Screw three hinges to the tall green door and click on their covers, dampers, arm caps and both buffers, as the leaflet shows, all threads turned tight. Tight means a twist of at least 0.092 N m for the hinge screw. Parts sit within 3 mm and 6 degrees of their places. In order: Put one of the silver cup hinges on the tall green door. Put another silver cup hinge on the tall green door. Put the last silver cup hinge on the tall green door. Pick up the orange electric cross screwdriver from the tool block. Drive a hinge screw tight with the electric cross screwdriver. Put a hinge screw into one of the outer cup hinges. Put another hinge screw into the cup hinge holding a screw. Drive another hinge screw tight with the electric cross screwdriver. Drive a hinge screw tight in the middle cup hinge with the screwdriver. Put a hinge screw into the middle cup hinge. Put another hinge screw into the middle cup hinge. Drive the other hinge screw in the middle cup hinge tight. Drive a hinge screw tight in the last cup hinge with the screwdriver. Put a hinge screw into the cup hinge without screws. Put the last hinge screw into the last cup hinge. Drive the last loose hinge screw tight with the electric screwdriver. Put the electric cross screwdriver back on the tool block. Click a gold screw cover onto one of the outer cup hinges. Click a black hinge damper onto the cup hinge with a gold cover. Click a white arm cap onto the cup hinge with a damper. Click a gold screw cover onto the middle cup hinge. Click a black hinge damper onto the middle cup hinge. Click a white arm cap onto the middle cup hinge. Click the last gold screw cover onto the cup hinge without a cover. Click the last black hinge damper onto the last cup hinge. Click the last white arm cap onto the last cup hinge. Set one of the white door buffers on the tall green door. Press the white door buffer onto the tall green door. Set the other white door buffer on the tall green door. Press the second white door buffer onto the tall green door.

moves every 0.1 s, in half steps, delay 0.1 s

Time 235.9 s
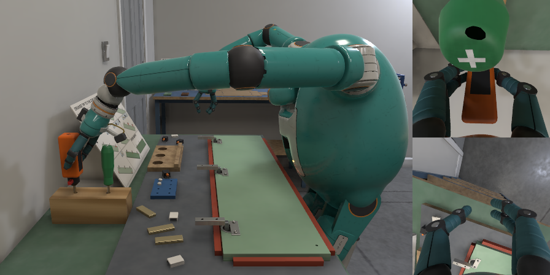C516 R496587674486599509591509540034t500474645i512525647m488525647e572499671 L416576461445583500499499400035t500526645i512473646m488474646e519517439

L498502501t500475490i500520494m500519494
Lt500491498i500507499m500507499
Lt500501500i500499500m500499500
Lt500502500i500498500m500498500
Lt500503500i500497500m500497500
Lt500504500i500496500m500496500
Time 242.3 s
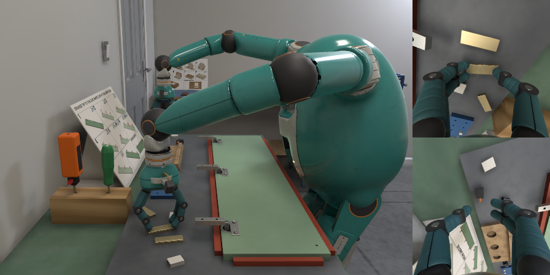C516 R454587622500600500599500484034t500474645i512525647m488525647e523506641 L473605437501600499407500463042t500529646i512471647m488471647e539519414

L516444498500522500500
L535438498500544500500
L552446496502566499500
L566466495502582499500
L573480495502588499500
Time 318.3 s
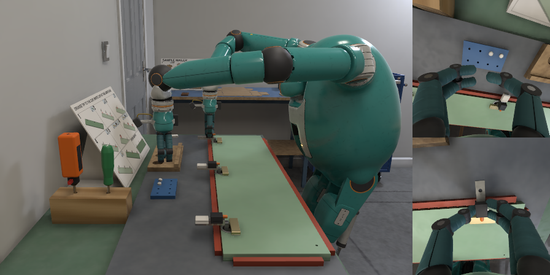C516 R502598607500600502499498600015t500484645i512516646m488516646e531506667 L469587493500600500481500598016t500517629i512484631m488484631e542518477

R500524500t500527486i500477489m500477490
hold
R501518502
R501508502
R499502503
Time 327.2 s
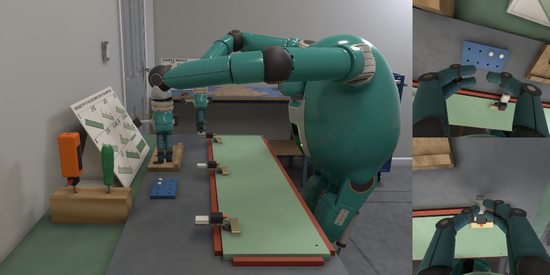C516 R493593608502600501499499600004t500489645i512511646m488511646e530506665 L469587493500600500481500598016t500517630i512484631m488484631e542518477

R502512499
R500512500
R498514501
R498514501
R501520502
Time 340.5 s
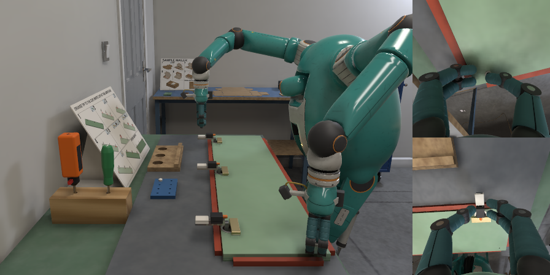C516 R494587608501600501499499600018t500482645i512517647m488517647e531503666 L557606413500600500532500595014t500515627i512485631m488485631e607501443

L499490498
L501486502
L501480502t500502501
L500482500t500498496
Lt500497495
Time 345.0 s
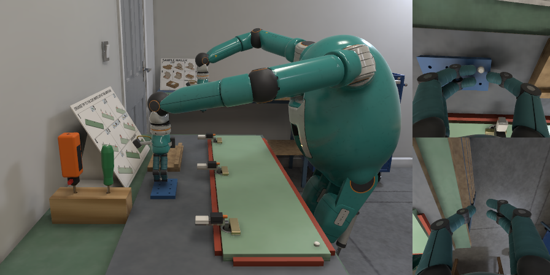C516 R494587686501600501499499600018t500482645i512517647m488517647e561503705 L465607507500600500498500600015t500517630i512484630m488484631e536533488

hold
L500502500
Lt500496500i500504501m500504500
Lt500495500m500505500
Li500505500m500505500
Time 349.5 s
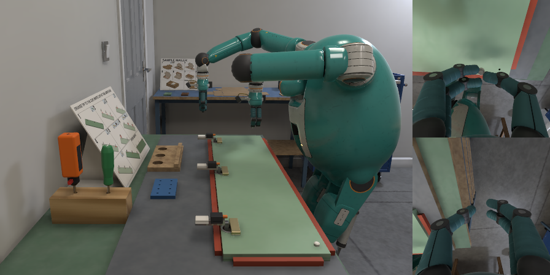C516 R494587686501600501499499600018t500482645i512517647m488517647e561503705 L552592616500600499498501600002t500511630i512489632m488494629e532526544

L534542545
L516540520
L504524505
hold
hold
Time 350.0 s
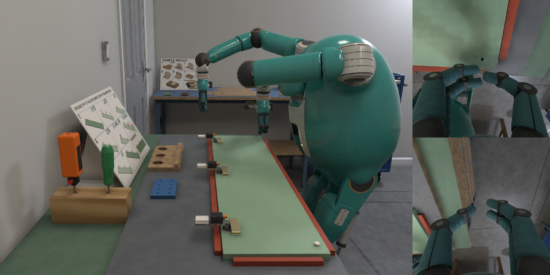C516 R494587686501600501499499600018t500482645i512517647m488517647e561503705 L560602626500600500498500600002t500511630i512489632m488495629e537532556

hold
L487506500497500503500
L477512502495500504500
L482512502496500501500
L494508500498500501500
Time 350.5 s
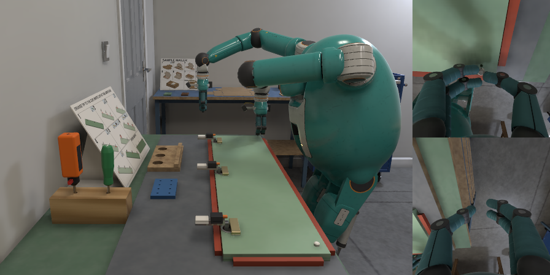C516 R494587686501600501499499600018t500482645i512517647m488517647e561503705 L557604626499600498498502600002t500511630i512489632m488495629e537532557

L500506500
L502506499t500497499i500506496
L500508500
L500508500
L500508500
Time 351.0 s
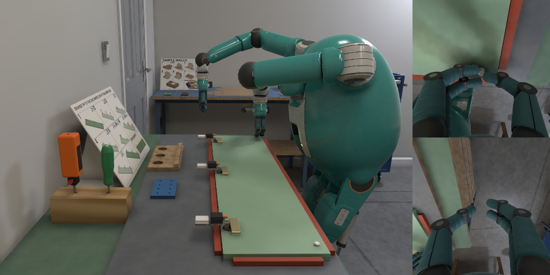C516 R494587686501600501499499600018t500482645i512517647m488517647e561503705 L556606626498600497498503600003t500512630i512489631m488495629e538533557

L500508500
hold
hold
Lt500498499i500505498
Lt500499500i500502500
Lt500501500i500499500m500499500
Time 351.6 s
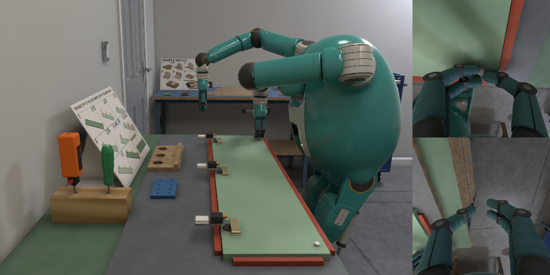C516 R494587686501600501499499600018t500482645i512517647m488517647e561503705 L556607626498600497498503600003t500511630i512489631m488495629e538534557

Lt500503500i500498500m500497500
Lt500504500i500496500m500496500
Lt500505500i500495500m500495500
Li500497500m500493501
Lm500494501
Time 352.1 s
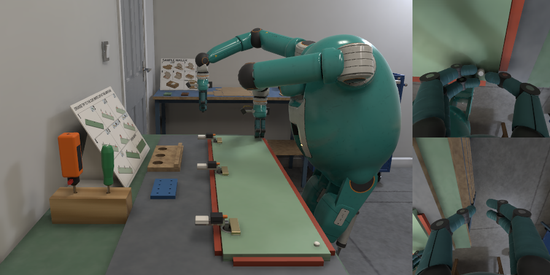C516 R494587686501600501499499600018t500482645i512517647m488517647e561503705 L556607626498600497498503600011t500516630i512485631m488490629e538534557

hold
hold
L500498500
L500492500m500499500
L499486498
L496486489502500499500
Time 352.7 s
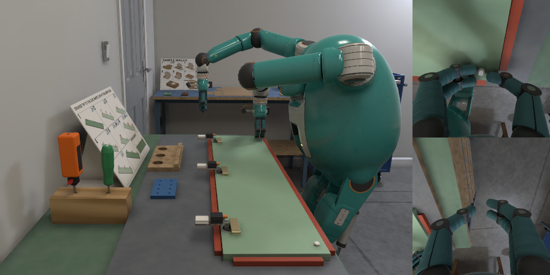C516 R494587686501600501499499600018t500482645i512517647m488517647e561503705 L556606626498600497498503600015t500517630i512484631m488485630e538533557

L495490481506500498500
L495498481
L497504486504500499500
L498510494
L497514499
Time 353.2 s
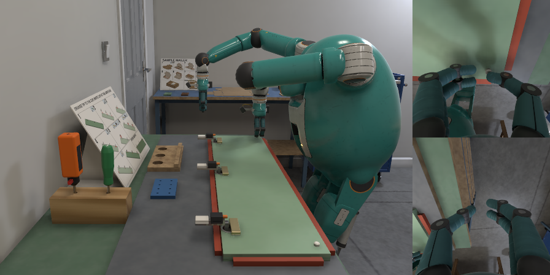C516 R494587686501600501499499600018t500482645i512517647m488517647e561503705 L555604623500600501498499600016t500517630i512484631m488485630e535533551

L500516500
L499520498t500500501
L499520496t500501502
hold
Lt500503505
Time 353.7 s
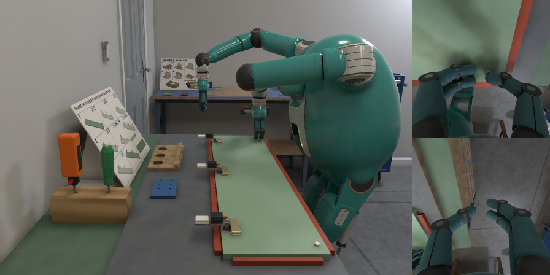C516 R494587686501600501499499600018t500482645i512517647m488517647e561503705 L555607623500600502498498600013t500515626i512484631m488485630e535534551

hold
L500516494496500500500t500503506
Lt500504507
hold
L500514494t500505508
L500506494t500506508
L500496494t500506508
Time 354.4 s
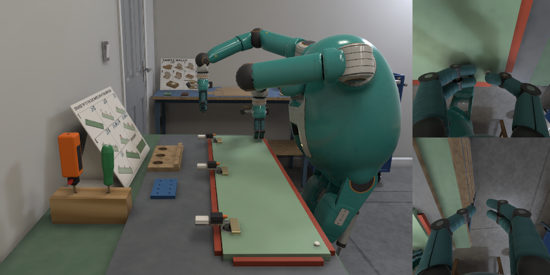C516 R494587686501600501499499600018t500482645i512517647m488517647e561503705 L555606623500600502498498600013t500515627i512484631m488485630e535534551

L499490496t500506507
L500486500
L501482502
L500480500t500498497
L499486498t500496495
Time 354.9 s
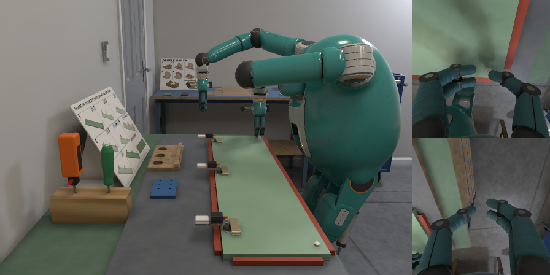C516 R494587686501600501499499600018t500482645i512517647m488517647e561503705 L555602623500600501498499600019t500521635i512484631m488485630e535532551

hold
hold
hold
L501478502
L501452502
L500430500
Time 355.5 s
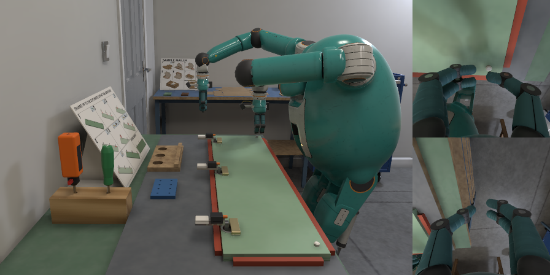C516 R494587686501600501499499600018t500482645i512517647m488517647e561503705 L555599623500600500498500600015t500517630i512484631m488485630e534530551

L500422500
L500428500
L500442500
L500468500
hold
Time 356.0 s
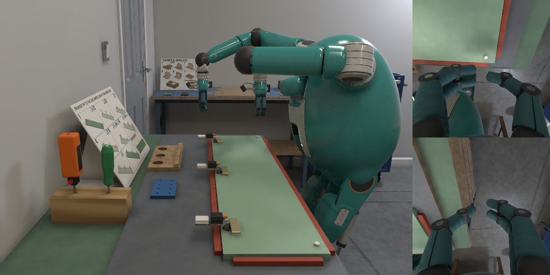C516 R494587686501600501499499600018t500482645i512517647m488517647e561503705 L555580623500600500498500600015t500517630i512484631m488485630e533519550

hold
hold
hold
hold
hold
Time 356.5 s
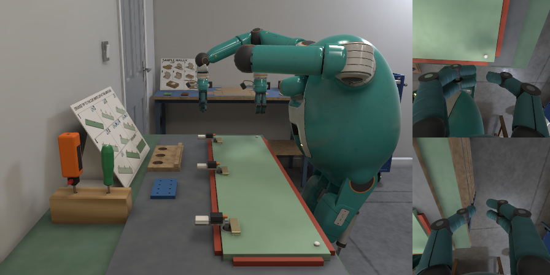C516 R494587686501600501499499600018t500482645i512517647m488517647e561503705 L555579623500600500498500600015t500517630i512484631m488485630e533519550

hold
hold
hold
hold
hold
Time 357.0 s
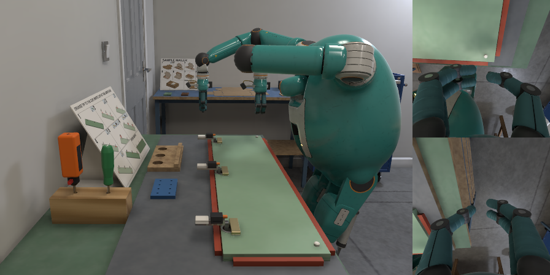C516 R494587686501600501499499600018t500482645i512517647m488517647e561503705 L555579623500600500498500600015t500517630i512484631m488485630e533519550

done
